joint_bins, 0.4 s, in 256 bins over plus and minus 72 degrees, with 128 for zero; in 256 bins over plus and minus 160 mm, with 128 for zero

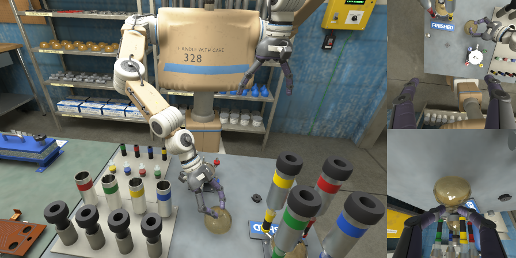R joints 73 4 -106 52 -25 -3 -3, 560 2 821, 41 49 -77, -77 64 0, 21, tips 0 -19 145, 0 19 145. L joints 132 10 -108 89 -81 41 -104, 387 138 1132, 0 0 -100, 0 -100 0, 126, tips 0 75 146, 0 -74 147. Torso joints 527. Base. Camera 950 -104 1357, -84 5 -54, 4 100 3

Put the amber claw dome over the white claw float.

143 149 133 184 113 104 150 11 128 132 127 128 124 126 128 128 128 128 128 128 128 255 128 128 128 128 128 128 128 128 128 128
